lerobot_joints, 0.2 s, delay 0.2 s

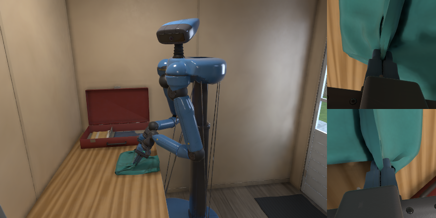R joints -44 -31 130 -25 -75 -41, 326 -103 52, 57 -1 -82, 82 -7 57, 6. L joints -45 -26 128 -24 -77 -48, 341 77 52, 57 -1 -82, -82 6 -57, 6. Torso joints 686. Base. Camera 310 1381 785, -12 -95 -27, -99 13 -2
{"right_j1.pos": -44.0, "right_j2.pos": -30.6, "right_j3.pos": 130.2, "right_j4.pos": -24.6, "right_j5.pos": -75.2, "right_j6.pos": -40.8, "right_grip.pos": 6, "left_j1.pos": -45.3, "left_j2.pos": -26.2, "left_j3.pos": 127.7, "left_j4.pos": -24.0, "left_j5.pos": -76.5, "left_j6.pos": -48.1, "left_grip.pos": 7, "t1.pos": 686.4, "forward.pos": 0.0, "left.pos": 0.0, "turn_left.pos": 0.0}

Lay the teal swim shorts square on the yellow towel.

{"right_j1.pos": -45.5, "right_j2.pos": -31.2, "right_j3.pos": 130.6, "right_j4.pos": -25.2, "right_j5.pos": -75.6, "right_j6.pos": -39.3, "right_grip.pos": 5, "left_j1.pos": -46.2, "left_j2.pos": -27.0, "left_j3.pos": 128.1, "left_j4.pos": -24.4, "left_j5.pos": -76.5, "left_j6.pos": -47.1, "left_grip.pos": 6, "t1.pos": 686.4, "forward.pos": 0.0, "left.pos": 0.0, "turn_left.pos": 0.0}
